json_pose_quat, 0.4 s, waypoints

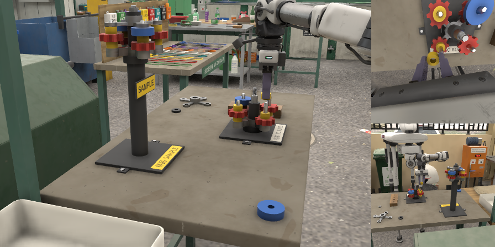R 595 -36 992, 0 0 -100, -16 -99 0, 26. Base. Camera 794 1013 1265, 2 -94 -33, -100 -2 0
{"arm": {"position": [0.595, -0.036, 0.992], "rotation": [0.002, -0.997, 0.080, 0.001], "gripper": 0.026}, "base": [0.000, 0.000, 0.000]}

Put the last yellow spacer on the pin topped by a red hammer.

{"arm": {"position": [0.568, -0.121, 0.996], "rotation": [-0.001, -0.990, 0.141, 0.002], "gripper": 0.014}}
